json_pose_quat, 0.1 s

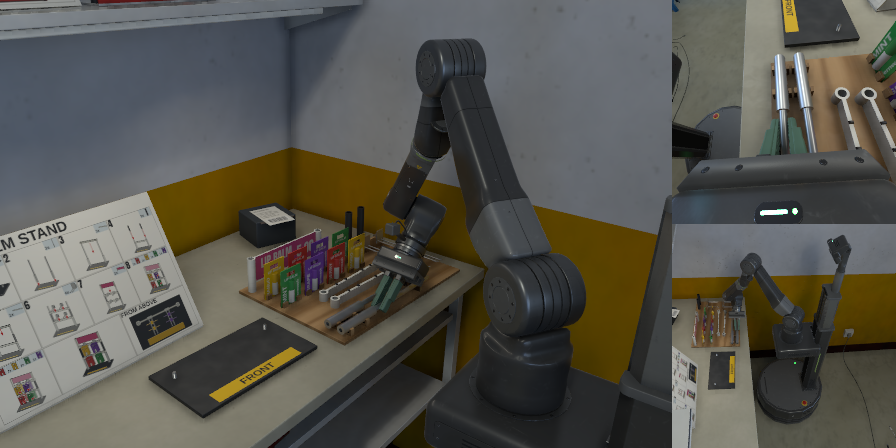R 420 -118 27, 4 70 -71, 100 -6 0, 11. Base. Camera -225 885 708, 56 -73 -38, -79 -61 1
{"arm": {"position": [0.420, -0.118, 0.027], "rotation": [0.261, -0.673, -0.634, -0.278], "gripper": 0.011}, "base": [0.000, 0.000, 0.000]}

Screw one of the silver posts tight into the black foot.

{"arm": {"position": [0.420, -0.118, 0.030], "gripper": 0.000}}
